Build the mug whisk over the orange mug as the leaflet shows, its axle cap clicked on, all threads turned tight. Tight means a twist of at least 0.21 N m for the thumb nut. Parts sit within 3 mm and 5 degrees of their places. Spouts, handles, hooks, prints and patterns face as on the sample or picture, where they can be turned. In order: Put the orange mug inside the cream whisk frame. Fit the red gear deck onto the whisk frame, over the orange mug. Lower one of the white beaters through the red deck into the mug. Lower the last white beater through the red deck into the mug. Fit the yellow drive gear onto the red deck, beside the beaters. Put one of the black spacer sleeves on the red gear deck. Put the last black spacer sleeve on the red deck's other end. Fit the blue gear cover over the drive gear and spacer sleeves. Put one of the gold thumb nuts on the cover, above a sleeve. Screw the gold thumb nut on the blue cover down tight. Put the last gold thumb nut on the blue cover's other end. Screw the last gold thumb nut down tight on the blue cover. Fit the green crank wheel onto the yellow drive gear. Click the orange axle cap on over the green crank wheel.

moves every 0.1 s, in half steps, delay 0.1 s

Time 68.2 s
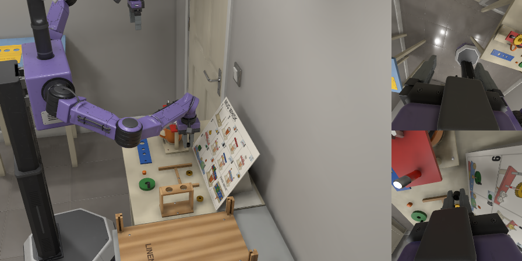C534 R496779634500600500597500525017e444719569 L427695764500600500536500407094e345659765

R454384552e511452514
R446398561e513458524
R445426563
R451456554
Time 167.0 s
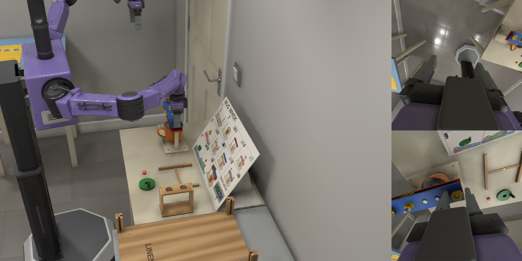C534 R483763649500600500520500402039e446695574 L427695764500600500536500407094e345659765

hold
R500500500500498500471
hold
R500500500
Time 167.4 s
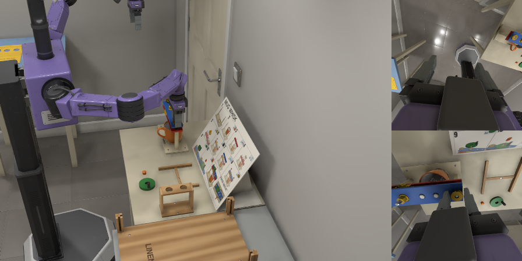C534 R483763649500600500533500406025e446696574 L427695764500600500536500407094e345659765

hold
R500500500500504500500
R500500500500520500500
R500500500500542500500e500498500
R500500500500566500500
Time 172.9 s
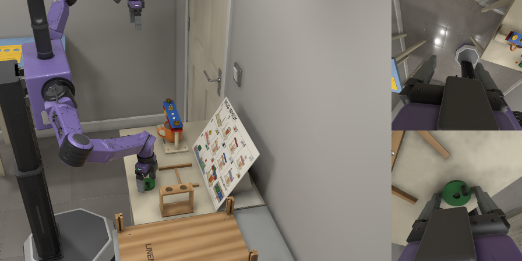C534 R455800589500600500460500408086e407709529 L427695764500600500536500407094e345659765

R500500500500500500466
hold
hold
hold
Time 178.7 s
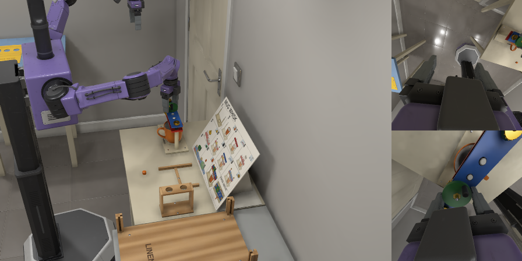C534 R475763682500600500449500414067e448690604 L427695764500600500536500407094e345659765

hold
hold
hold
R500494500
R500482500
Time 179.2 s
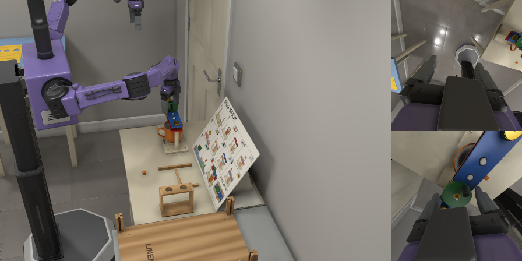C534 R475763682500600500449500414084e448690604 L427695764500600500536500407094e345659765

R499460497
R498432495e494472489
R491416476500500500494e493462468
R480416447e491458439
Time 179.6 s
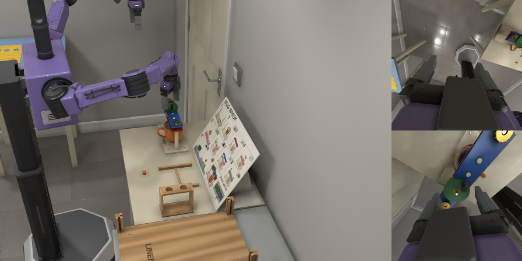C534 R475756682500600500449500414083e448687604 L427695764500600500536500407094e345659765

R473442415500500500493e490464407
R466484392e489482389
R463520380499500502493e487502380
R460542376e482516380
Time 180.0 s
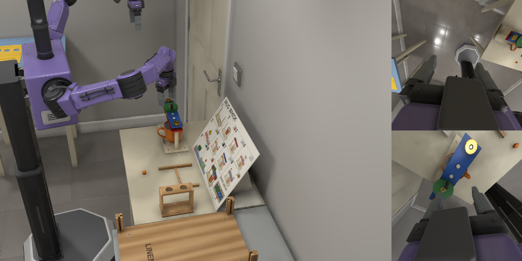C534 R470747668501600501449501414063e446681590 L427695764500600500536500407094e345659765

R459552378499500502494e476526379
R458554380e468532382
R458554380499500502493e460536385
R457554377e450540387
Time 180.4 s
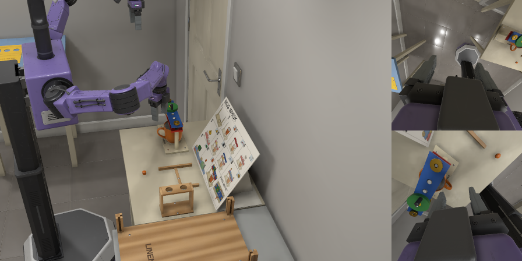C534 R464755648500600501449501414050e442685570 L427695764500600500536500407094e345659765

R457554377499500502493e440544387
R457554377e431554391
R458556380497500501494e422560396
R459562382
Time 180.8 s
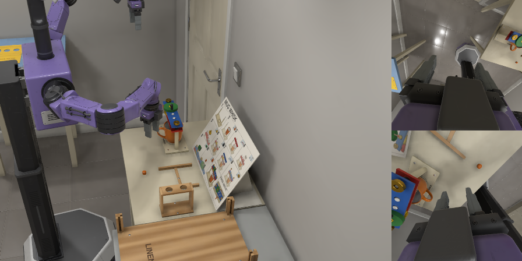C534 R457764627500600501449501414037e433692550 L427695764500600500536500407094e345659765

R464576396498500499497
R469594413
R477608439
R487610466
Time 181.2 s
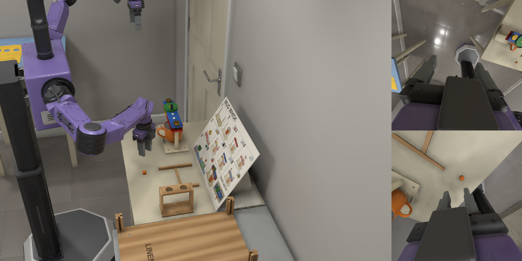C534 R451777610500600501449501414035e419703536 L427695764500600500536500407094e345659765

R494596484
R498570495
R498542499
R500520500
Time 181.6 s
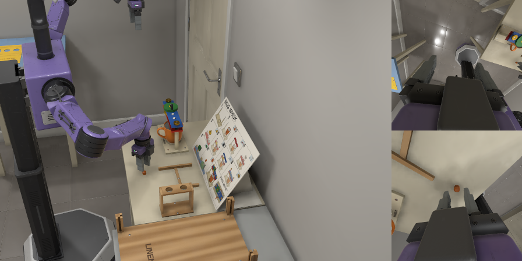C534 R450793607500600500449500414035e419705536 L427695764500600500536500407094e345659765

hold
hold
hold
R500510500
R500522500
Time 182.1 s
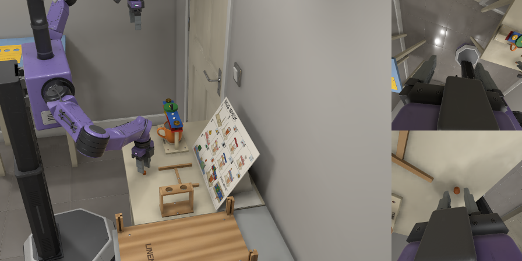C534 R450794607500600500449500414035e420705537 L427695764500600500536500407094e345659765

R498532499
R498532499
R500522500
R500512500
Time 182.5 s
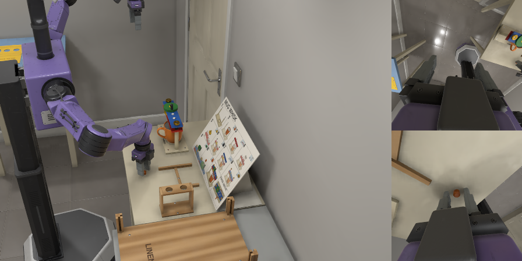C534 R450799607500600500449500414035e421706538 L427695764500600500536500407094e345659765

hold
R500500500500500500465
hold
R500500500
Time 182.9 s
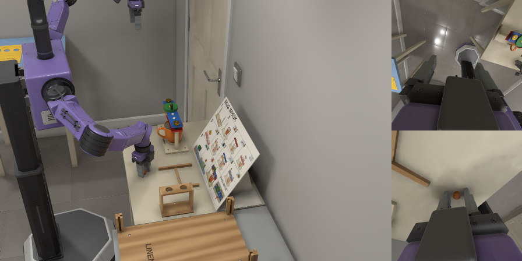C534 R450800607500600500449500414033e422706538 L427695764500600500536500407094e345659765

hold
R500498500
R500488500
R499470502
R503442508500502500500
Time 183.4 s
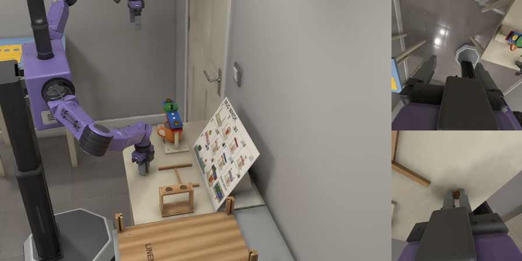C534 R450800607500600500449500414016e422706538 L427695764500600500536500407094e345659765

R506416520500506500500
R515398544500510500500
R522394567499514502500e540466532
R528404592499518502500
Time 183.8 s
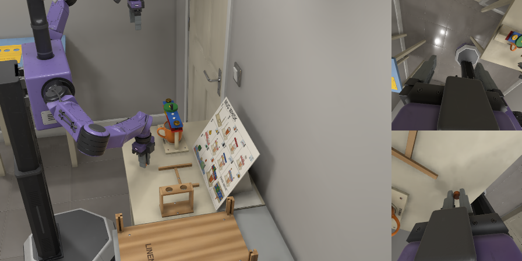C534 R451788610501600500447501416016e420704537 L427695764500600500536500407094e345659765

R534416608499520502500
R539426617500522500500
R540428619500524500500
R538430619503524499500
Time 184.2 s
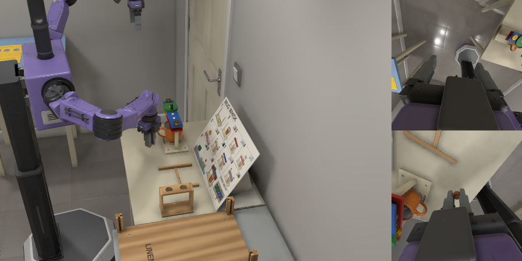C534 R457772626500600499437499422016e433695550 L427695764500600500536500407094e345659765

R538430619503524499500e548450608
R538430619503524499500e539456608
R540430619500524500500e532460613
R540430619500524500500e523462614
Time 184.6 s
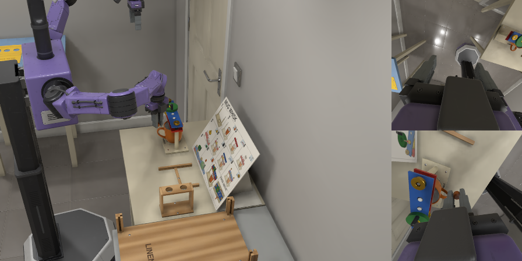C534 R463760647500600500427500432016e442686568 L427695764500600500536500407094e345659765

R540430619501522498500e515466617
R539436621503524499500e503462622
R536450618503524499500e491456630
R531494600501520498500e488472618
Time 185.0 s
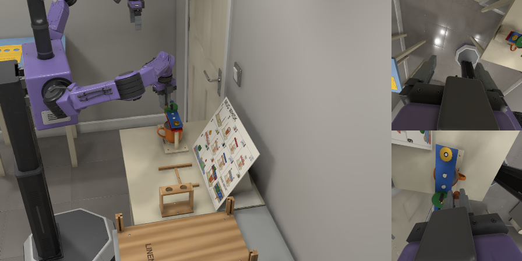C534 R470749667499600499418499442016e445679589 L427695764500600500536500407094e345659765

R526536573501514498500
R517558541501508498500
R510554516
R506534501
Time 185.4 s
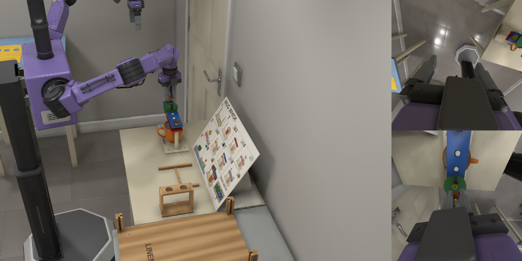C534 R474751682499600499413499451016e444677606 L427695764500600500536500407094e345659765

hold
hold
hold
hold
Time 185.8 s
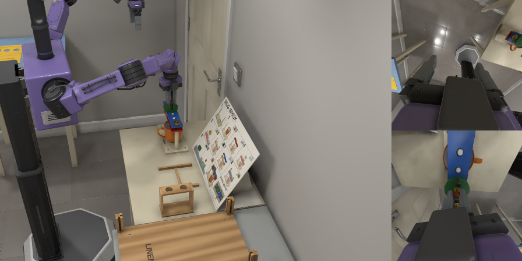C534 R475755682500600500413500451016e444679607 L427695764500600500536500407094e345659765

hold
R503510499
R503516499
R499516502
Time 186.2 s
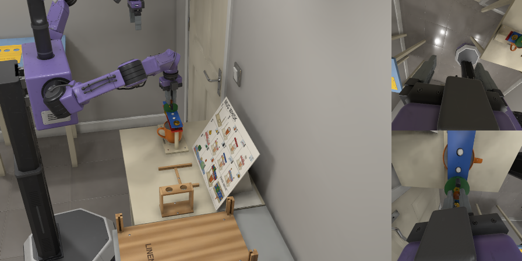C534 R475755682500600500413500451016e444679607 L427695764500600500536500407094e345659765

R496508505
R493504501
R495504498
R500504496
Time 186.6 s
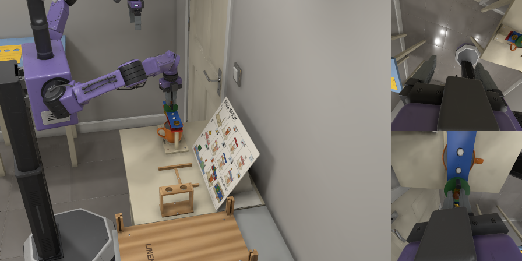C534 R475757682500600500413500451016e444679607 L427695764500600500536500407094e345659765

R504504495
R503508499
R499510502
R499512502
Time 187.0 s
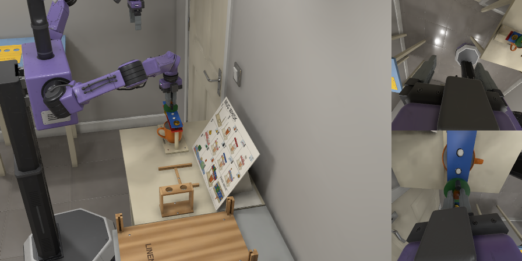C534 R475758682500600500413500451016e445680607 L427695764500600500536500407094e345659765

R499514502
R500514500
R500520500
R500526500e507518499
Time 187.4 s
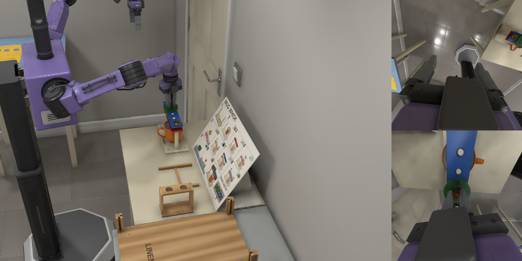C534 R475759682500600500413500451016e445680608 L427695764500600500536500407094e345659765

R500532500
R500538500
R500540500
hold
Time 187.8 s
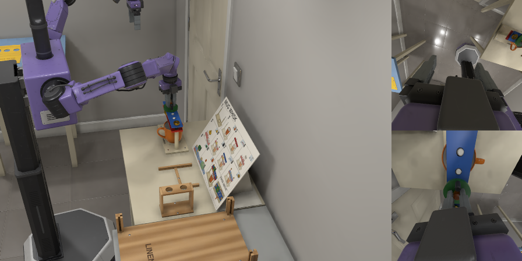C534 R475760682501600501413501451017e445681607 L427695764500600500536500407094e345659765

hold
hold
hold
R500522500
R500514500
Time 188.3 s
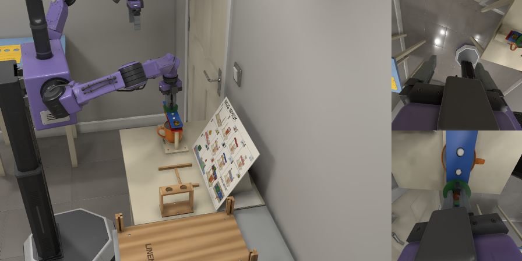C534 R475760682500600500413500451016e445682608 L426695764500600500536500407094e345659765

R500506500
R500498500
R500496500
hold
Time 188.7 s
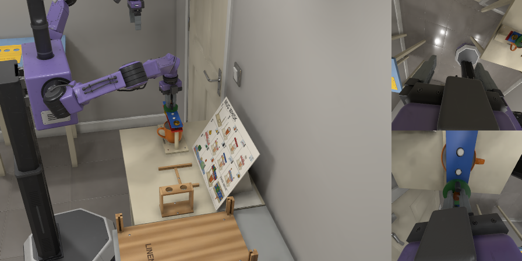C534 R475760682500600500413500451016e445681607 L427695764500600500536500407094e345659765

hold
R500496500500500500514
hold
hold
hold
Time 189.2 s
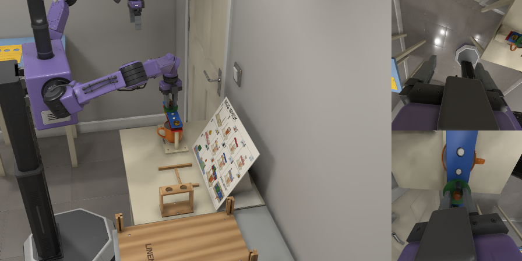C534 R475760682500600500413500451030e445681607 L427695764500600500536500407094e345659765

R500500500
R500492500
R498478499
R495452498500498500500
R485430495500494500508e490470482
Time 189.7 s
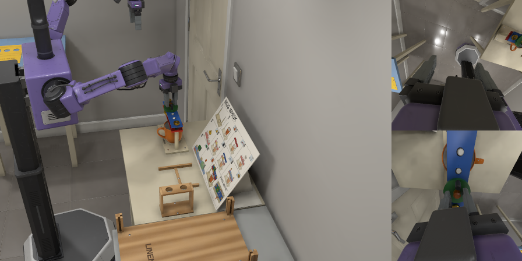C534 R475758682500600500413500451030e445680607 L427695764500600500536500407094e345659765

R465412490500486500500e487460472
R441408484500478500511e480450462
R419418480500470500500e470434460
R402432475500464500508e466436458
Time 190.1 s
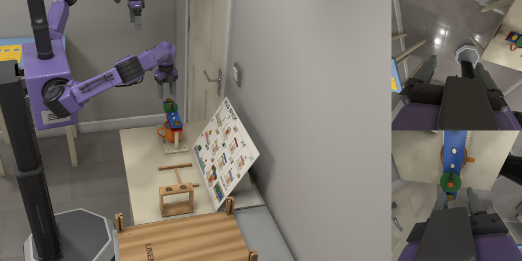C534 R469744680500600500417500444049e443673603 L427695764500600500536500407094e345659765

R400448474499464502500e470448460
R407462477499466502503e477466463
R431474482499474502500e486478474
R453484487499482502500e490488482
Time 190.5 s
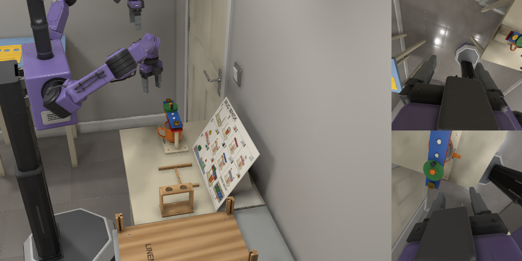C534 R453735676501600500430501429060e437664596 L427695764500600500536500407094e345659765

R475492493499490502500
hold
hold
hold
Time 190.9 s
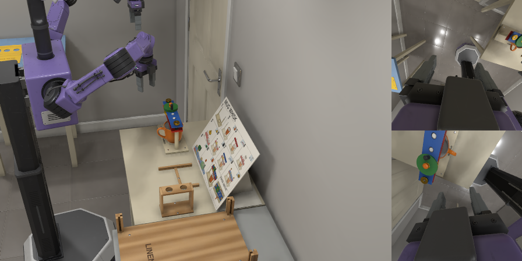C534 R448733675500600500435500424060e436662593 L427695764500600500536500407094e345659765

hold
hold
hold
hold
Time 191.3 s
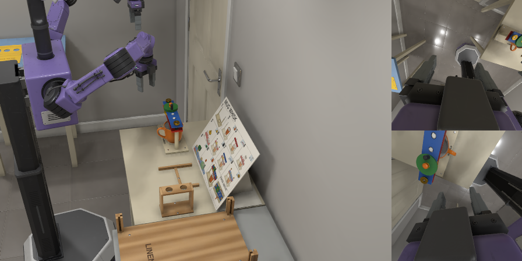C534 R448733675500600500435500424060e436662594 L427695764500600500536500407094e345659765

hold
hold
hold
hold
